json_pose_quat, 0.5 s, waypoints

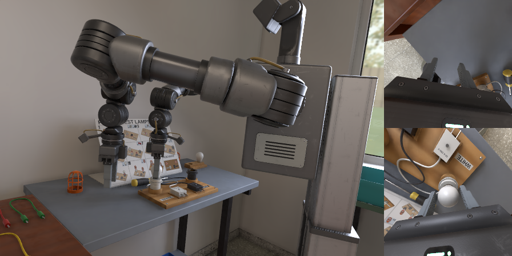R 479 -64 98, 0 0 -100, -41 91 0, 57. L 531 159 116, 0 0 -100, 35 -94 0, 50. Base. Camera 62 834 403, 30 -95 -12, -95 -31 9
{"right": {"position": [0.479, -0.064, 0.098], "rotation": [0.001, -0.209, 0.978, 0.000], "gripper": 0.057}, "left": {"position": [0.531, 0.159, 0.116], "rotation": [0.000, 0.984, 0.177, 0.001], "gripper": 0.050}, "base": [0.000, 0.000, 0.000]}

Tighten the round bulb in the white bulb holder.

{"right": {"position": [0.479, -0.065, 0.097], "rotation": [0.000, -0.440, 0.898, 0.000]}, "left": {"rotation": [-0.002, 0.985, 0.172, -0.001]}, "base": [0.000, 0.000, 0.001]}
